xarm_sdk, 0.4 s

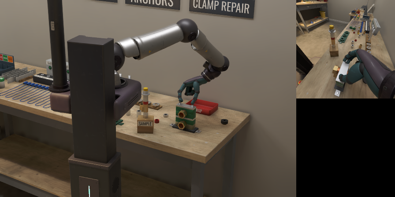R 490 -200 149, -49 10 -87, 21 98 0, 46, tips 15 16 125, 24 77 125, 6 77 125, -10 40 66, -21 39 60. Base. Camera -1503 -717 969, 88 31 -37, 34 -94 0
arm.set_servo_cartesian([489.9, -200.5, 148.9, 180.0, -30.1, 167.9])
arm.set_gripper_position(411)
arm.move_thumb(14.9, 15.8, 124.5)
arm.move_index(23.7, 77.0, 125.4)
arm.move_middle(6.0, 77.5, 125.2)
arm.move_ring(-9.6, 40.3, 65.6)
arm.move_little(-21.0, 38.7, 59.9)
base.move(0.0, 0.0, 0.0)

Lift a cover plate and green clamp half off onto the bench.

arm.set_servo_cartesian([489.9, -200.8, 148.6, 180.0, -30.1, 167.9])
arm.set_gripper_position(827)
arm.move_thumb(14.9, -10.9, 123.9)
arm.move_index(20.6, 102.3, 125.5)
arm.move_middle(4.0, 98.3, 126.2)
arm.move_ring(-13.4, 82.8, 122.2)
arm.move_little(-24.0, 62.3, 105.9)
base.move(0.1, 0.1, 0.0)
